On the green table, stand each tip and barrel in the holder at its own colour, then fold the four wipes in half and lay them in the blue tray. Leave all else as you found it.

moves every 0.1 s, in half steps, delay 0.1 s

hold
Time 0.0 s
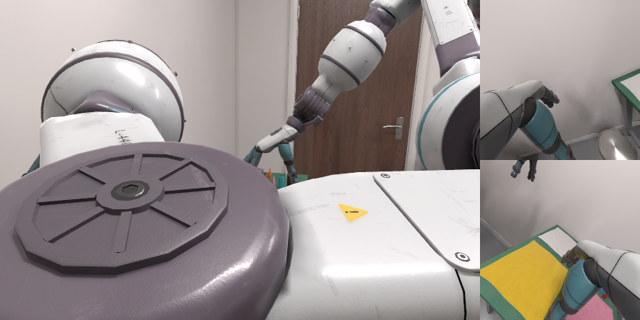C512 R528563481500600500400500505119t521486652i530630654m506630655e627423472 L432548389500600500600500495119t521513652i530370654m506370654e495521281

L499500498
hold
L499500498 B500499500
L499500496 B499498500
L498500494
L498500494 B499498499
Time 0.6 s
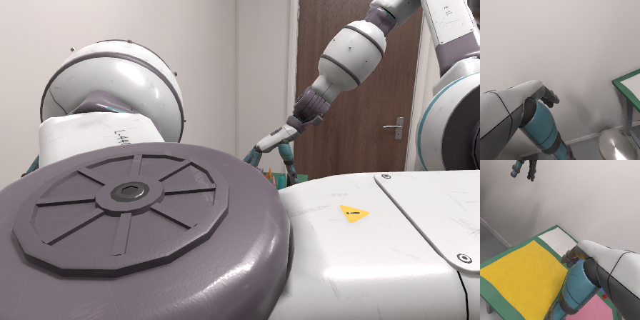C512 R528563481500600501400500505119t521486652i530630654m506630655e627423472 L432548389500600500600500495119t521513652i530370654m506370654e495521281

L498500492 B499497499
L496502493 B499497499
L496500493 B499496499
L497500490 B499496499
L497500488 B499495499
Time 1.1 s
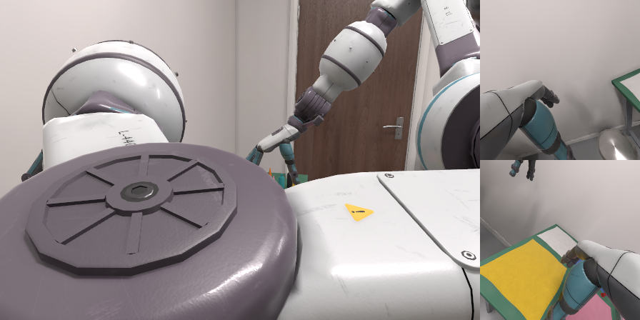C512 R529563483500600500400500505119t521486652i530630654m506630655e628423474 L432548389500600500600500494119t521513652i530370654m506370654e496521281

L496500486 B499495499
L496500485500498500500 B498495499
L494500485 B498495499
L496500485 B498494499
L495500483 B498493499
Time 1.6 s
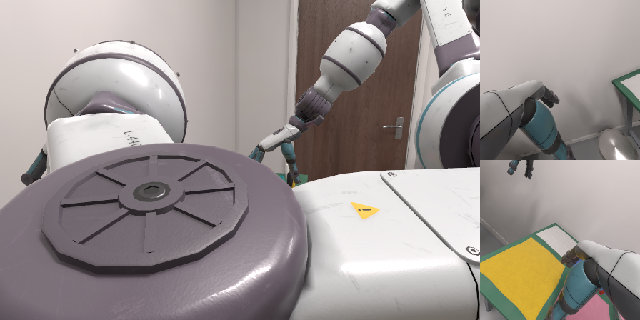C512 R530564486500600500400500506119t521486652i530630654m506630655e630423477 L432548389500600500600500495119t521513652i530370654m506370654e497521281

L493500483 B498493499
L493500483 B498492498
L495500481 B497492498
L494500479500498500500 B497492498
L494500477 B497491498
